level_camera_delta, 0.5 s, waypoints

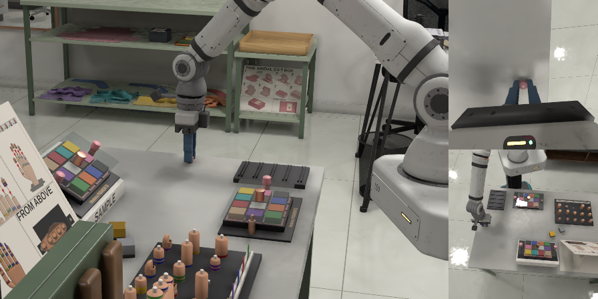R -68 601 1719, 0 100 0, 20 0 98, 17. Camera 606, 1 32 95, 100 -3 0

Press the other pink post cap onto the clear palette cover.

R508448477500500500483
